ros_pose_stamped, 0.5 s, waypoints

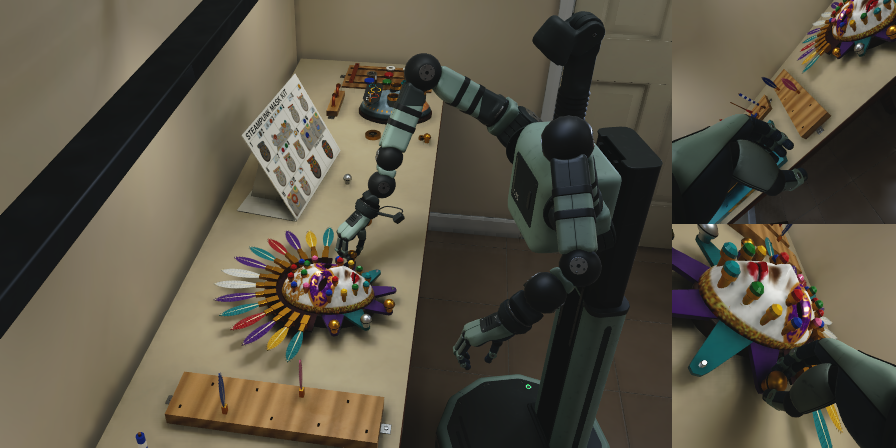R 518 -117 65, 0 0 -100, 91 41 0, 18, tips 13 24 104, 20 54 106, 5 54 105, -8 35 48. L 353 439 240, 0 1 -100, -98 18 0, 27, tips 13 -20 104, 18 -58 105, 3 -59 105, -10 -59 102. Base. Camera 708 1356 1249, -8 -80 -59, -99 11 -1
right_pose: {position: {x: 0.5181, y: -0.1172, z: 0.0645}, orientation: {x: -0.543, y: -0.840, z: -0.001, w: 0.002}}
right_gripper: {position: 0.0178}
right_thumb: {thumb_x: 0.0126, thumb_y: 0.0239, thumb_z: 0.1042}
right_index: {index_x: 0.0204, index_y: 0.0542, index_z: 0.1057}
right_middle: {middle_x: 0.0048, middle_y: 0.0544, middle_z: 0.1048}
right_ring: {ring_x: -0.0083, ring_y: 0.0353, ring_z: 0.0480}
left_pose: {position: {x: 0.3533, y: 0.4385, z: 0.2400}, orientation: {x: -0.640, y: 0.768, z: 0.003, w: 0.001}}
left_gripper: {position: 0.0266}
left_thumb: {thumb_x: 0.0126, thumb_y: -0.0196, thumb_z: 0.1043}
left_index: {index_x: 0.0176, index_y: -0.0584, index_z: 0.1053}
left_middle: {middle_x: 0.0030, middle_y: -0.0591, middle_z: 0.1049}
left_ring: {ring_x: -0.0104, ring_y: -0.0590, ring_z: 0.1020}
base: {forward: 0.0000, left: 0.0000, turn_left: 0.000}

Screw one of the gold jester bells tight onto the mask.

right_pose: {position: {x: 0.5184, y: -0.1158, z: 0.0651}, orientation: {x: -0.884, y: -0.467, z: -0.004, w: 0.001}}
right_gripper: {position: 0.0030}
right_thumb: {thumb_x: 0.0153, thumb_y: 0.0392, thumb_z: 0.0996}
right_index: {index_x: 0.0189, index_y: 0.0443, index_z: 0.1025}
right_middle: {middle_x: 0.0047, middle_y: 0.0482, middle_z: 0.1023}
right_ring: {ring_x: -0.0083, ring_y: 0.0357, ring_z: 0.0475}
left_pose: {position: {x: 0.3530, y: 0.4394, z: 0.2397}, orientation: {x: -0.640, y: 0.768, z: 0.002, w: 0.001}}
left_gripper: {position: 0.0263}
left_thumb: {thumb_x: 0.0126, thumb_y: -0.0193, thumb_z: 0.1043}
left_index: {index_x: 0.0176, index_y: -0.0589, index_z: 0.1053}
left_middle: {middle_x: 0.0030, middle_y: -0.0592, middle_z: 0.1048}
left_ring: {ring_x: -0.0103, ring_y: -0.0591, ring_z: 0.1026}
base: {forward: -0.0001, left: -0.0002, turn_left: 0.000}
